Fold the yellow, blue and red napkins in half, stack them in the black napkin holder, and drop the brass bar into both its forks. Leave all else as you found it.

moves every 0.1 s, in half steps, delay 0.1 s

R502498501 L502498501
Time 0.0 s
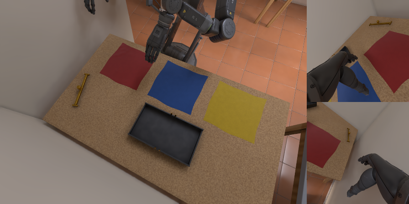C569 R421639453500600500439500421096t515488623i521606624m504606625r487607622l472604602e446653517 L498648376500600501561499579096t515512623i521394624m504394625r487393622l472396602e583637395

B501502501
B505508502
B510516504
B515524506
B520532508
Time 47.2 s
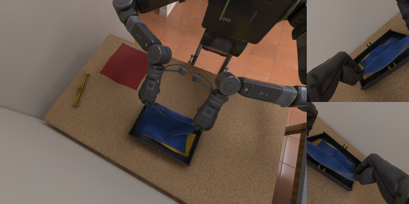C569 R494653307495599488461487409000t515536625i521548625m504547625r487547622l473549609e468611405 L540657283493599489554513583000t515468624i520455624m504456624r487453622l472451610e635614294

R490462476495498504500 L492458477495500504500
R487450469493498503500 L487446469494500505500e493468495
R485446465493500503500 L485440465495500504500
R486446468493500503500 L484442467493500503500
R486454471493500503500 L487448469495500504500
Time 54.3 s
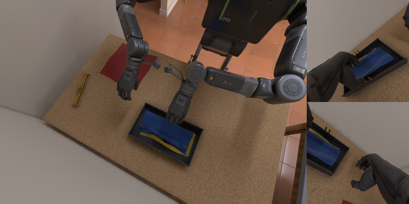C569 R467660329496600492451491413050t515515624i521579625m504579625r487580621l472582609e466608434 L515660302496600493548509587049t514485624i521421625m504421625r487420622l473418610e605617305

R468538595509502494500 L469540593509502494500
R475552582508500496500 L475552578508502496500
R480554567508500496500 L479554566507502497500
R486546549 L486546549
R490532532504502498500 L492532533503500500500
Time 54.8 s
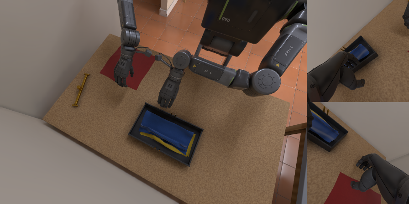C569 R461671350500600499451499413052t515513624i521580625m504580625r487581621l472583609e468605449 L509671322500600499550501587052t514487624i521420625m504420625r487419622l473417610e595624315

R497516518 L496516517
hold
hold
hold
hold
hold
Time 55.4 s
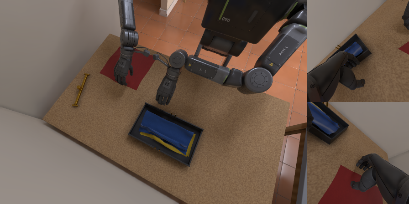C569 R460675353500600500450500413052t515513624i521580625m504580625r487581621l472583609e469605450 L507674326500600500550500587052t514487624i521420625m504420625r487419622l473417610e594626316

B500497500
B500489500
L502498501 B500478500
B499467501
B499458501
B499451501
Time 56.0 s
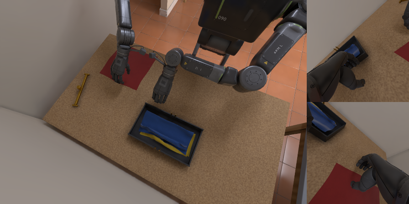C569 R451674357500600500450500413052t515513624i521580625m504580625r487581621l472583609e457605456 L499674330500600500550500587052t514487624i521420625m504420625r487419622l473417610e583626323

B499448500
B499447501
B499450501
B499453501
B499459500
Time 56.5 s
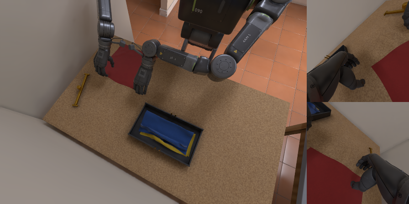C569 R427675371500600500450500413052t515513624i521580625m504580625r487581621l472583609e434605469 L475675343500600500550500587052t514487624i521420625m504420625r487419622l473417610e560626335

B499468500
B500478500
B500489501
hold
hold
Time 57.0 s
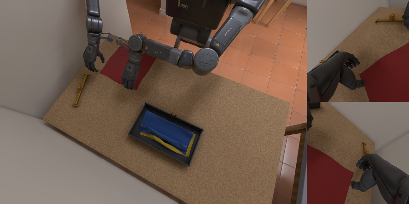C569 R416675376501600500450500413052t515513624i521580625m504580625r487581621l472583609e424605473 L464675349500600500549500587052t514487624i521420625m504420625r487419622l473417610e551626340

hold
hold
hold
hold
hold
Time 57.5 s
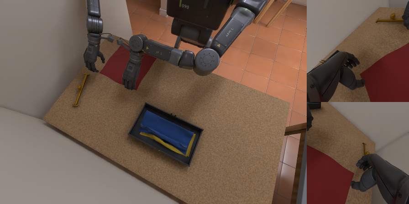C569 R416675376500600500450500413052t515513624i521580625m504580625r487581621l472583609e425605473 L464674349500600500550500587052t514487624i521420625m504420625r487419622l473417610e551626340

hold
hold
hold
hold
R504508501 L503508502
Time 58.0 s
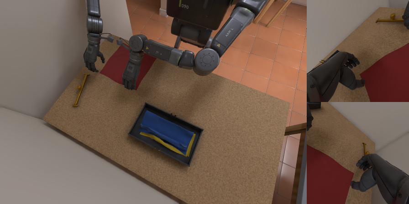C569 R417674376500600500450500413052t515513624i521580625m504580625r487581621l472583609e425605473 L464674349500600500549500587052t514487624i521420625m504420625r487419622l473417610e551626340

R506520502 L508520503
R510534502500498500500 L512536504500498500500
R510542502 L514544505
R509542501500498500500 L511542505
R506536502 L507534505
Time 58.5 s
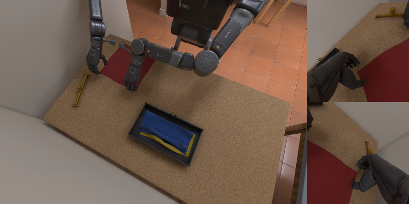C569 R418683376501600500451501413052t515513624i521580625m504580625r487581621l472583609e424607472 L466683350500600500549500587052t514487624i521420625m504420625r487419622l473417610e553630341

R504524501 L503524502
R504518501 L502518501
hold
hold
L503500500t501500500
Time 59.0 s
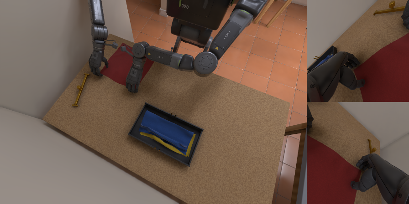C569 R418686376500600500452500413052t515513624i521580625m504580625r487581621l472583609e424608471 L466687350500600500549500587052t514487624i521420625m504420625r487419622l473417610e553632342

Rm501501500
L503500500500498500500
Rt501500500
Rm500501501 Lt501500501
Rt501505500i500495500m500496500r500495500l500496500 Lt501495500i500505500m500505500r500505500l500503500
R503500500t500505500 L500500500
Rt500505500i500495500m500495500r500495500l500496500 L499502502t500495500i500505500m500505500r500505500
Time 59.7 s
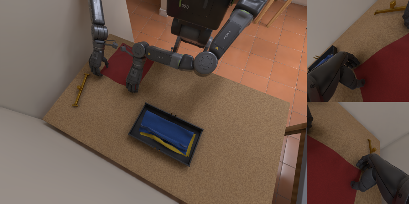C569 R418686376500600500452500413049t515515624i521578625m504580625r487578621l472581609e424608471 L467687350500600500548500588048t515486624i521423625m504422625r487422622l473419610e553633342

Rt500504500i500496500m500495500r500495500l500496500 Li500505500m500505500r500505500l500503500
R503500500t500504500i500496500m500495500r500495500l500496500 Lt501495500m500505500r500505500
Rt500504500i500495500m500495500r500495500l500495500 Lt502495500i500505500m500505500r500505500l500503500
Rt500505500m500495500r500495500l500495500 Lt502494500i500505500m500505500r500505500l500503500
Rt500505500i500495500m500495500r500495500l501495500 Li500505500m500505500r500505500
